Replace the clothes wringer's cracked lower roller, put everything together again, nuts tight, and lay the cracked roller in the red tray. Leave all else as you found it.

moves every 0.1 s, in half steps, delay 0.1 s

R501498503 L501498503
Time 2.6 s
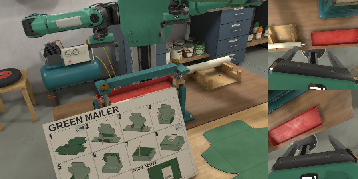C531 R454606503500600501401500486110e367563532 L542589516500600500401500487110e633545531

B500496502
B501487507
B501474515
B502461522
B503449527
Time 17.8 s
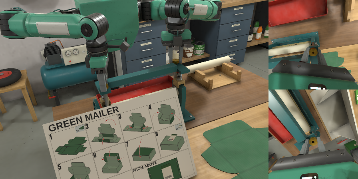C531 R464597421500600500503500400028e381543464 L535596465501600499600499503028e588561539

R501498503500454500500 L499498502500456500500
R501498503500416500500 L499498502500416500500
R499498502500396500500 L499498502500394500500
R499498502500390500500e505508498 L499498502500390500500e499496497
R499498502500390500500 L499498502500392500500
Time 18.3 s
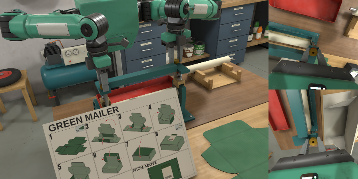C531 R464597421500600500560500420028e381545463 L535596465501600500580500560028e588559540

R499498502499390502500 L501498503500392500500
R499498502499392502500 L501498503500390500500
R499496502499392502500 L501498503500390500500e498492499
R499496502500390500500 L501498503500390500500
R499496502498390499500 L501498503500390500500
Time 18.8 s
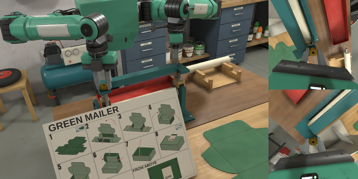C531 R464597421500600501600500507028e381548463 L535596465501600500494500600028e588558540

R499496502497392501500 L501498503500390500500
R499496502499392502500 L501498503500392500500e498494499
R499496502499390502500e507504498 L500498504500392500500
R499496504497390501500 L500498504500390500500
R499496504498390499500 L500498504500390500500
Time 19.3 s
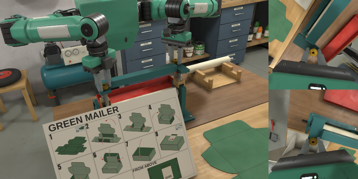C531 R464597421500600500549500587028e381550462 L535596465500600500413500549028e588556540

R499496502500390500500 L500498504500392500500
R499496502499390502500 L500498504500392500500e498494499
R499496502497392501500 L500498504500390500500
R499496502498392499500 L500498504500390500500
R499496502500390500500e504504500 L499498504500390500500
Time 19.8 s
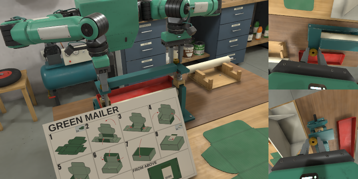C531 R464597421500600500453500588028e381552462 L535596465500600500412500453028e588555541

R499496502500390500500 L499498504500392500500e496488499
R499496502498390499500 L499498504500390500500
R499496502498392499500 L499498504500390500500
R499496502498392499500 L499498504500392500500
R499496502498390499500 L499498504500392500500
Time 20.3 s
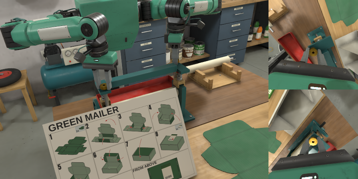C531 R464597421500600501400500509028e381553462 L535595465500600500492500400028e588553541

R499496502498398499500 L499498504500398500500e495490496
R499496502498434499500 L499498504500434500500
hold
L499498504500496500500
hold
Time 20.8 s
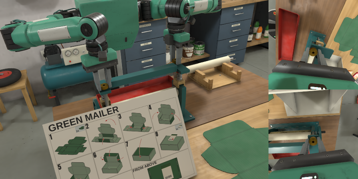C531 R464596421500600500413500451028e381554462 L535595465500600499548499412028e588551541

hold
R499496502500500500510 L499498504500500500510
hold
hold
R501500503
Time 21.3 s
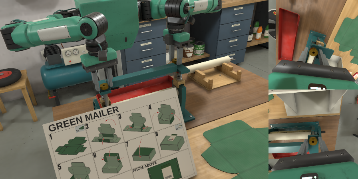C531 R464596421500600500413500451038e381554462 L535595465500600500548499413038e588551541

R501498503499504502500 L502496501500504500500
R499486502500524500500 L500484500500524500500
R499472502500548500500 L499474502500550500500
R499478502500580500500e510480502 L499478502500580500500
R499490504500604500500 L499490502500604500500e496504494
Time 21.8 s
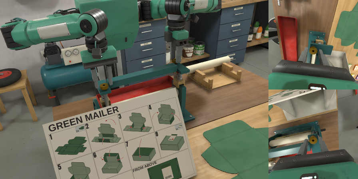C531 R464593421499600500401499484038e382551462 L535592465500600500516500401038e588551541

R499496502500616500500 L501498503500616500500e498508495
R499498502500618500500 L499500502500618500500
R501498503500618500500 L499500502500618500500
R499498502500618500500 L499498502500618500500e496506494
R499498502498618499500 L501498503500618500500
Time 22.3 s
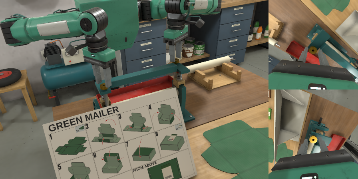C531 R464593421499600501438499579038e382549462 L535592465500600500421500438038e588553540

R499498504498618499500 L501498503500618500500
R499498504501620498500 L499500502500618500500
R499498502501620498500 L499498502500620500500e496504494
R499498502500618500500 L499498502500620500500
R499498502500618500500 L499496502500618500500
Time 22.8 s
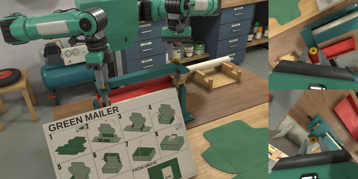C531 R464593421500600500541500591038e382548463 L535592465501600500409500541038e588555540

R501498503500618500500 L499498504500618500500
R499498502500618500500e506488502 L501498503500618500500e499506497
R499498502500618500500 L501500503500618500500
R499498504500618500500 L499498502500618500500
R499498504500618500500 L497498503500618500500e497504497
